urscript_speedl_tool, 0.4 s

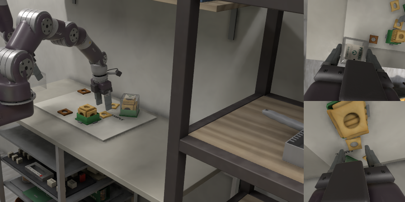R -183 730 1696, 10 99 10, -66 -1 75, 63. L -500 616 1740, 31 89 32, 72 0 -69, 76. Base. Camera 796, 2 38 92, 100 -5 0

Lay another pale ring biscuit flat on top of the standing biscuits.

speedl(in_tool([0.000, -0.001, 0.003, 0.01, 0.01, 0.00]), a=5) # right
rq_move(83) # right
speedl(in_tool([0.000, 0.000, 0.000, 0.00, 0.00, 0.00]), a=5) # left
rq_move(56) # left
set_base([0.000, 0.000, 0.000])
